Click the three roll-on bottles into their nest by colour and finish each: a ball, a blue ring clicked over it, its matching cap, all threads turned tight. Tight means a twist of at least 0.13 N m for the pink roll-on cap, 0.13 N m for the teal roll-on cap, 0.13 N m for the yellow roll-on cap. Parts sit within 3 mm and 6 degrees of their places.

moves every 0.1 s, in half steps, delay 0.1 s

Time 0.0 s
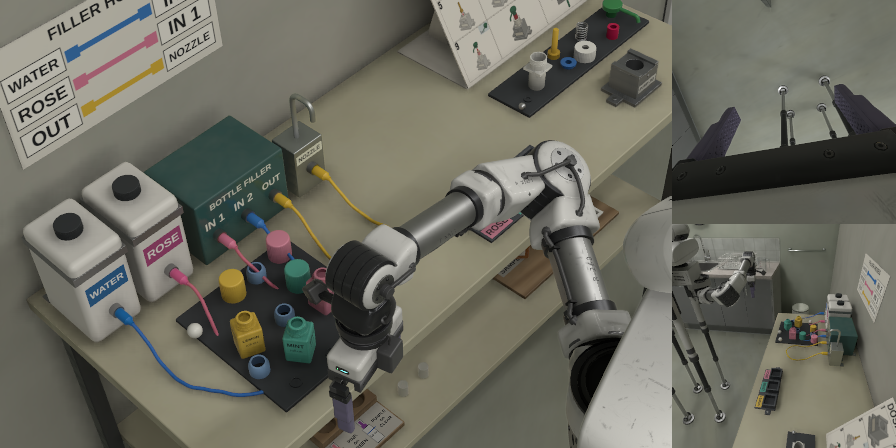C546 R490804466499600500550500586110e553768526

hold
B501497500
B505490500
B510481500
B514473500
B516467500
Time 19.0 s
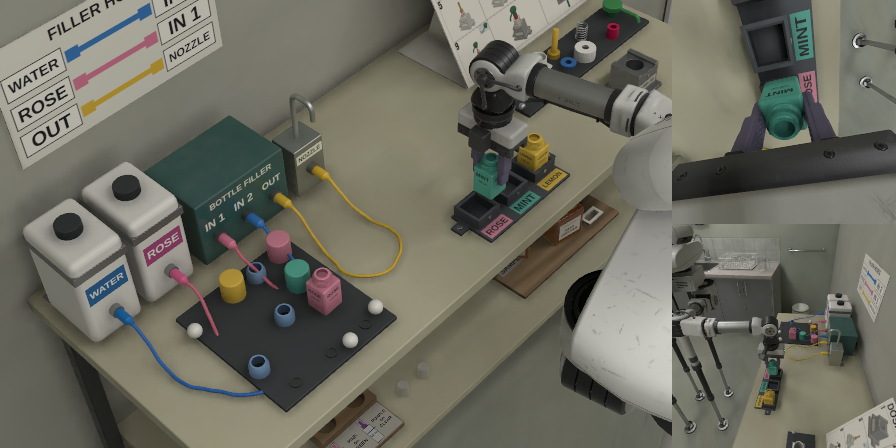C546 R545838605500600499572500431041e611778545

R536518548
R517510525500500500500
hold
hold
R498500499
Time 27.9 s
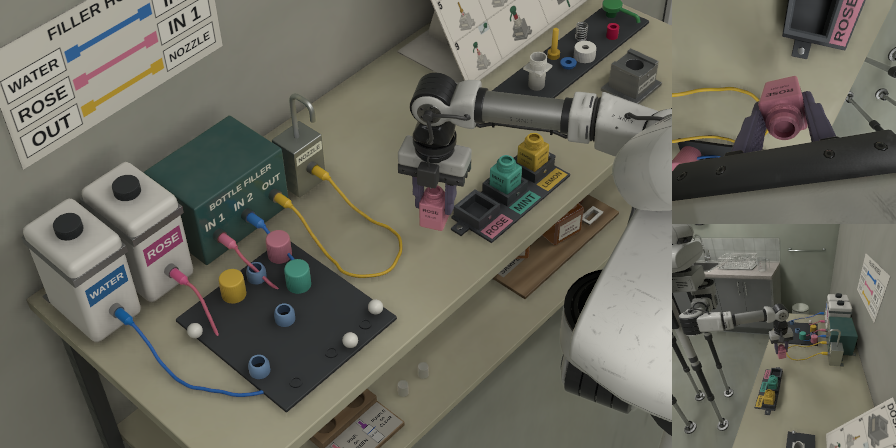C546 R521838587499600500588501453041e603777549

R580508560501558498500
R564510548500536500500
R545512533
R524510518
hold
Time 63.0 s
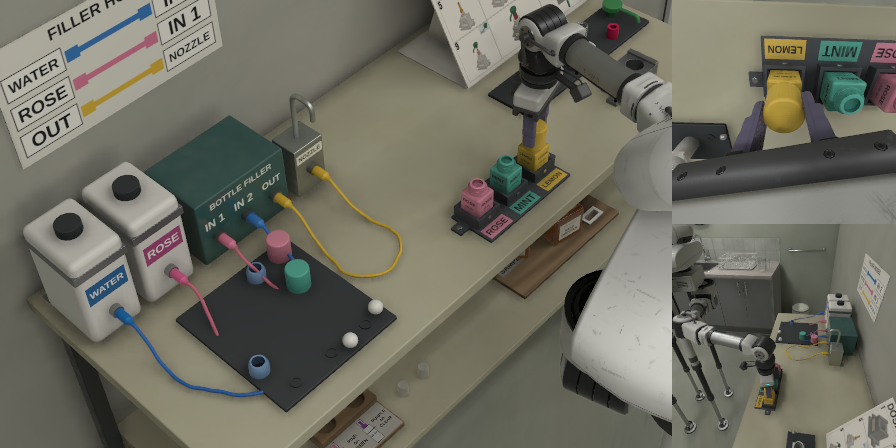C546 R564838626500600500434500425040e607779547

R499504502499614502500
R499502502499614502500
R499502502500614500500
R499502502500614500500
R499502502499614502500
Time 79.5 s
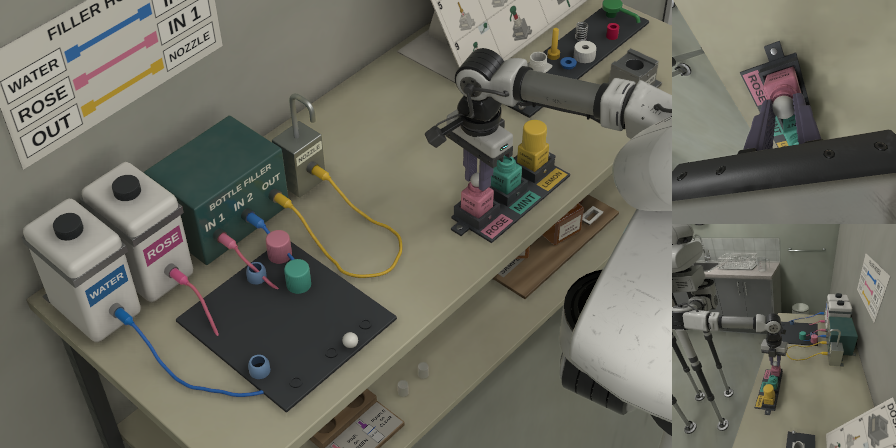C546 R536838598500600500435500576027e608771545

hold
hold
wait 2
R497472498500500500509
R489450491
R462450467500498500500
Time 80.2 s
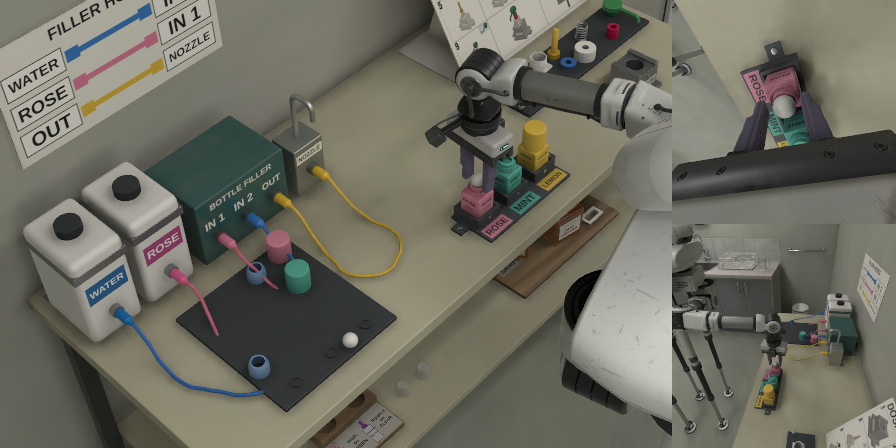C546 R536835598500600500435500576038e608768544

R435472442500494500500
R419490430500492500500e471492512
R417500426500492500500
R417508426499490502500
R417510426499490502500
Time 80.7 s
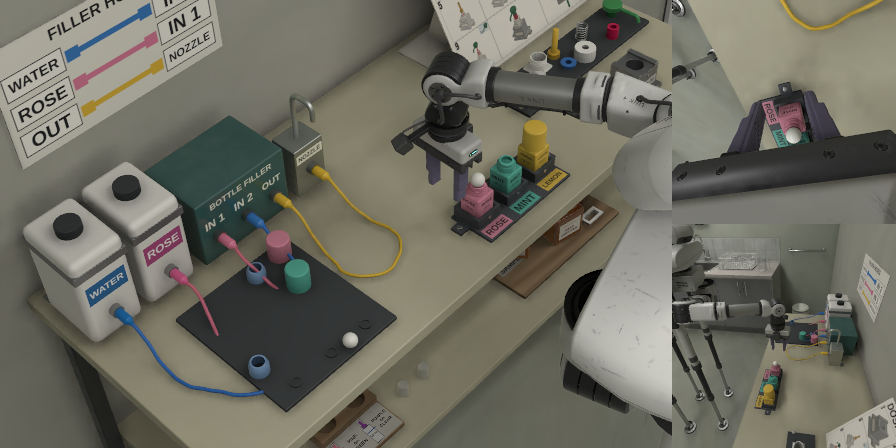C546 R518830582500600500431500572047e600765547

R417514426500490500500
R417514426500490500500
R417516426500492500500
R417516426500492500500
R417518429500490500500
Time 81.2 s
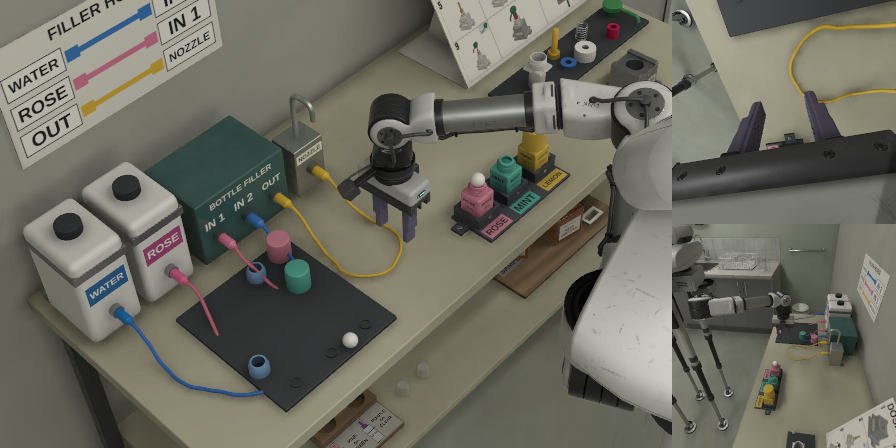C546 R496834562500600500425500566047e583764552

R417518429499490502500e420512514
R417518426499490502500e417516512
R417520426500492500500
R418520427500492500500
R418520427500490500500
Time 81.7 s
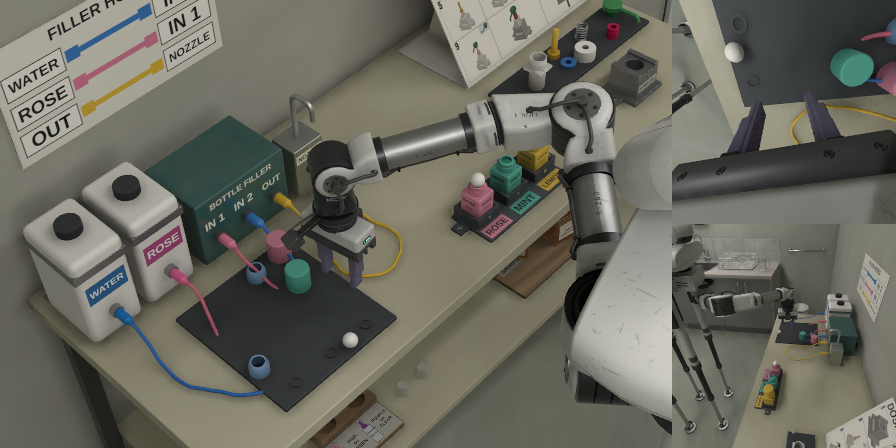C546 R474839543500600500420500560047e560767554

R418520427499490502500
R418522427499492502500
R418522427500494500500
R421524431500494500500
R436524443
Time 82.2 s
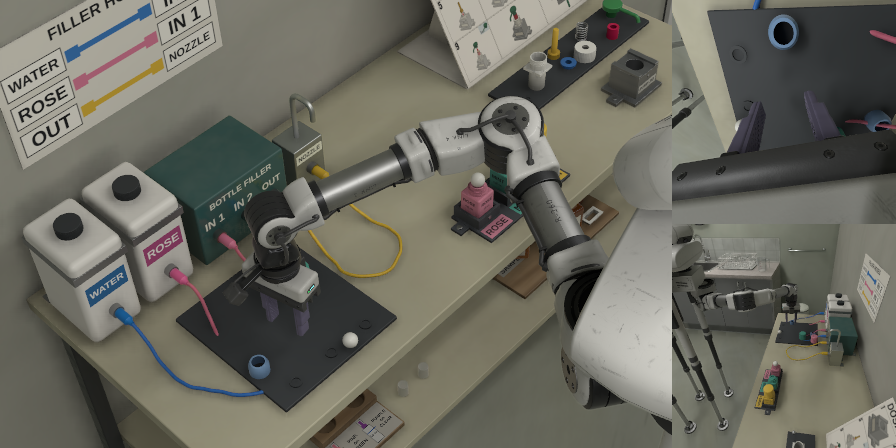C546 R453844524501600500415501553047e535770550

R455522460
R477512481
R493504493
hold
hold
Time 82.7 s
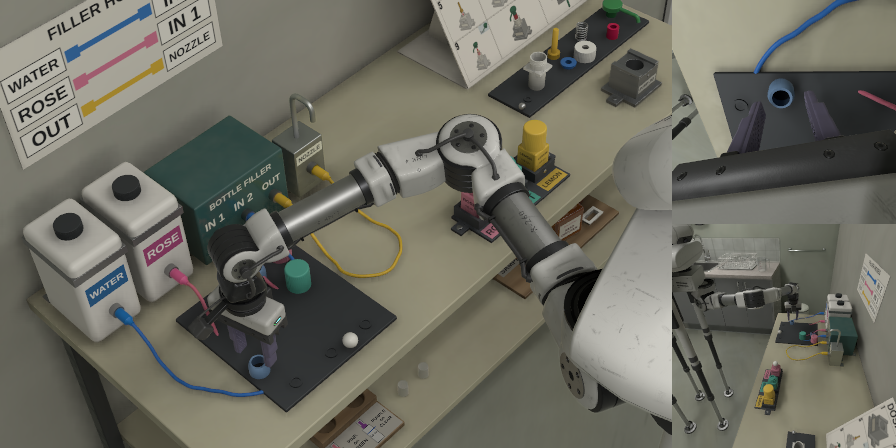C546 R445848517500600500415500552047e528772547

R501516498
R502534497
R502540497
R501532498
R501518498
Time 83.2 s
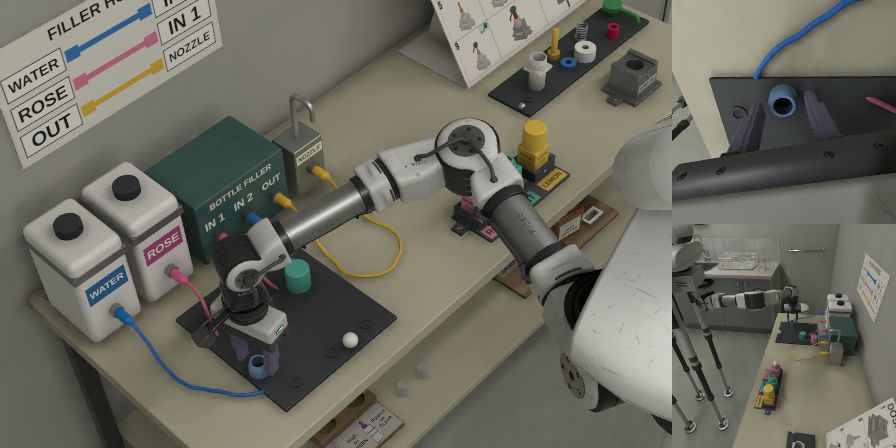C546 R445854517500600500415500552047e527776547

hold
hold
R500500500502500501481
hold
hold
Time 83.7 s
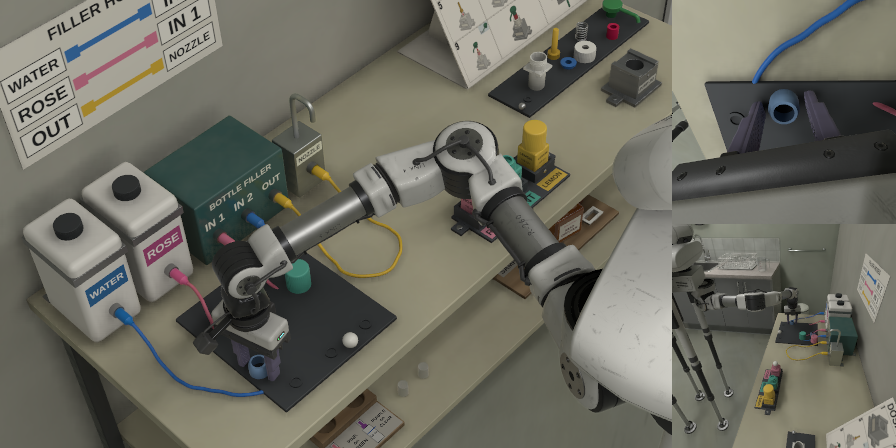C546 R445856516500600500415500552045e527776547

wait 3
R500500500500500500494
hold
hold
R504476505
R513452513e524484508
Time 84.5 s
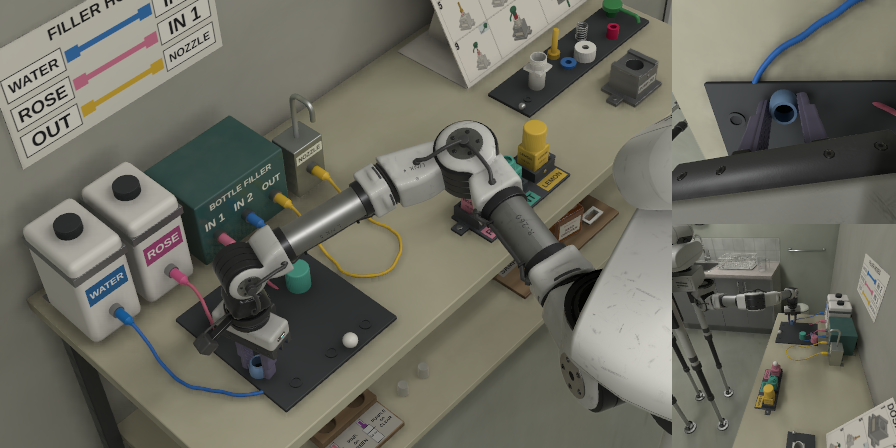C546 R445855516500600500415500552031e528775548

R541450536500496500500e552480519
R568466557498490499500
R578474571498480499500
R578476571498470499500
R576478567501464498500
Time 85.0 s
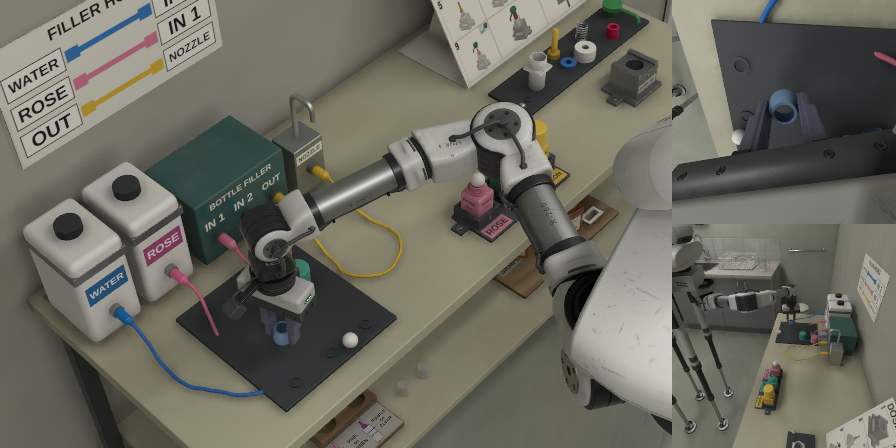C546 R459845529499600500410499543031e547770553

R573480565501462498500
R571482564500460500500
R573482565498460499500
R573482565500462500500
R571482564500462500500
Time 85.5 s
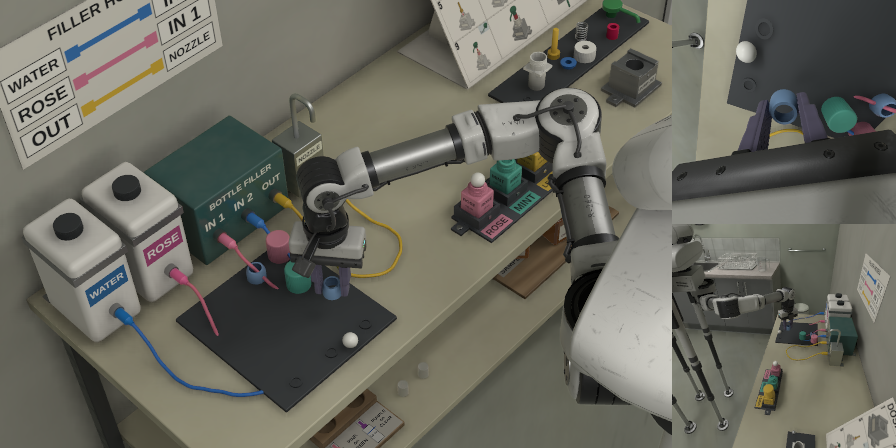C546 R478840546499600500400500509031e570769555

R571482564501460498500
R573482565501460498500
R573482565500460500500
R573482565500462500500
R573482565500462500500
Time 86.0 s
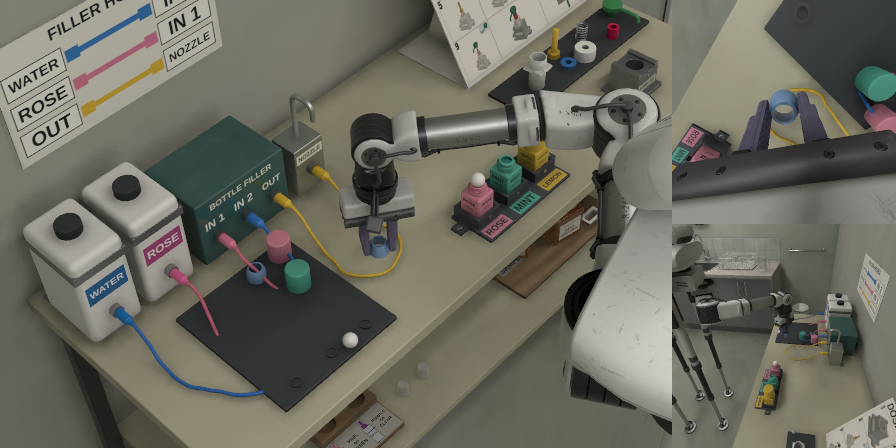C546 R497835563499600500404499474031e589770552

R571484564500460500500e556514486
R571484564500460500500
R573486565501460498500
R573486565501460498500
R574488566500462500500
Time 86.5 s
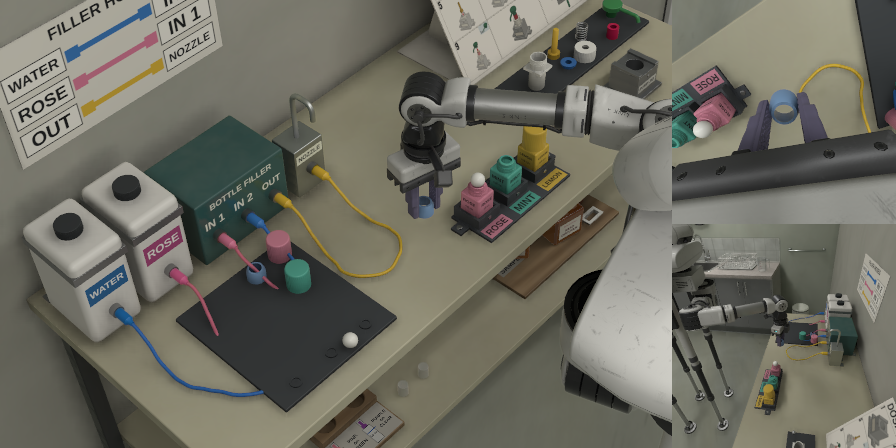C546 R516831580500600500419500442031e602773548

R577490570500468500500
R578494571500476500500
R565504558
R546514539500496500500
R523512519
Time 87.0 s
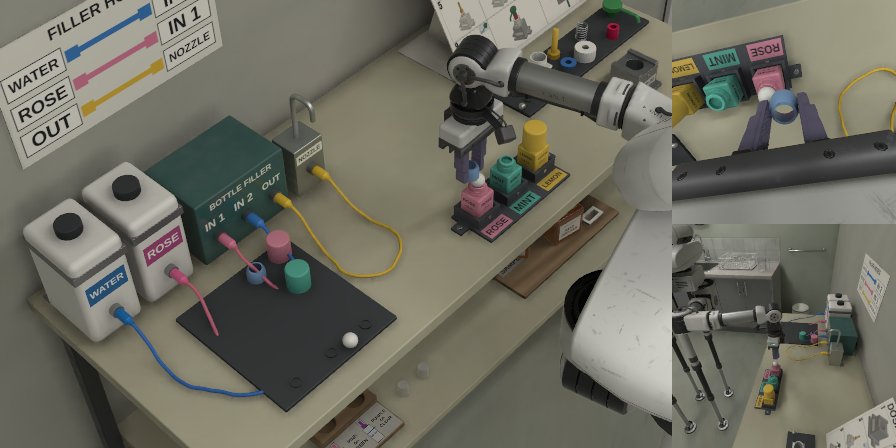C546 R535830596499600500433499426031e609775545

R507506507
hold
hold
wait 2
R497506501
R496514502
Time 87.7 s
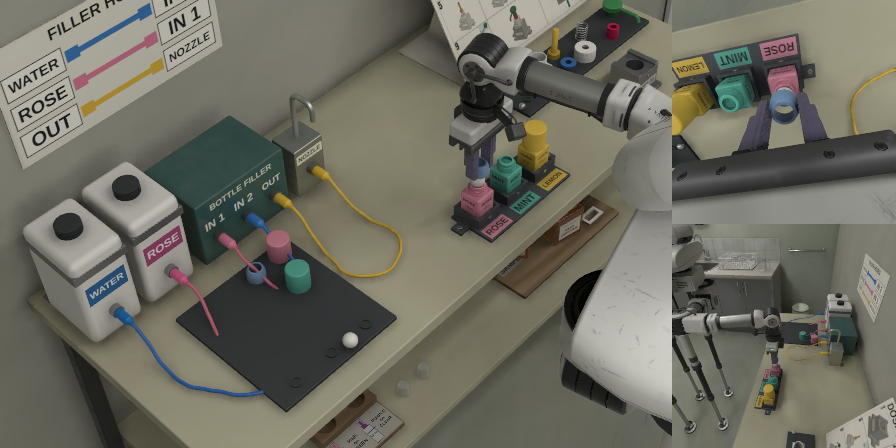C546 R537831598499600500433499426031e610776545

R496518502
R499520502
R500526500
R500532500
R500522500
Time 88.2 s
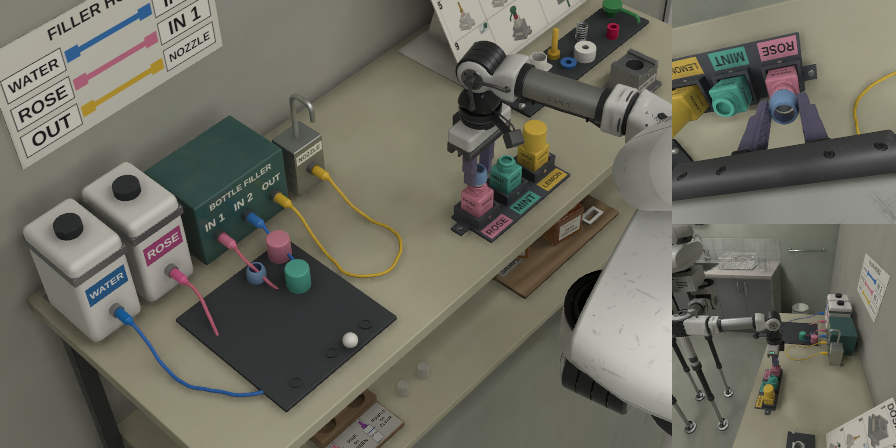C546 R536837598499600500433499426032e609779546

R500510500
R499512502
R499520502
R499528502
R500536500
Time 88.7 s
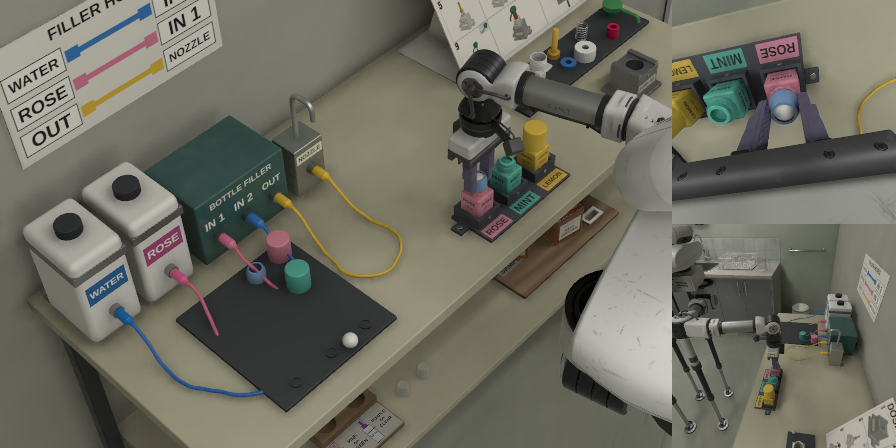C546 R536839598499600500433499426032e610780546

R499536502
hold
hold
R499518502
R499504502499500497515
R499500502
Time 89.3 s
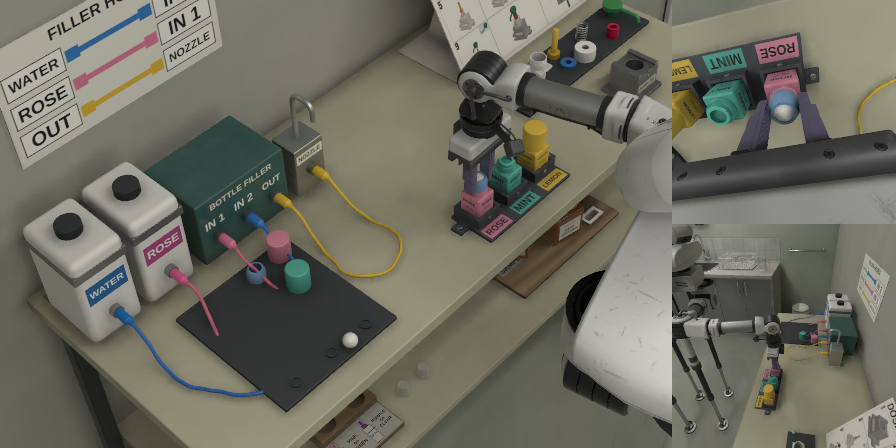C546 R536839598499600500433499426032e610780546

hold
hold
hold
hold
R500472500500494500508
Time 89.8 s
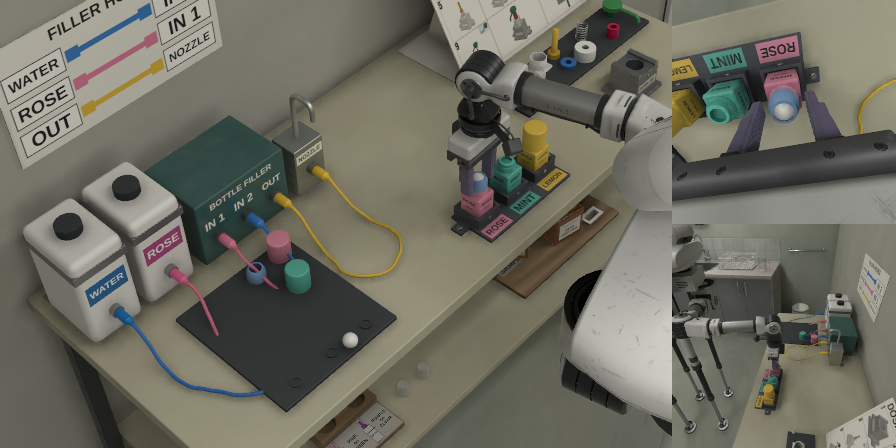C546 R536839598500600500433500426047e609779546

R497444498500484500500
R476430492500458500500
R449436487500430500500
R420462480498412499500
R405490478498406499500
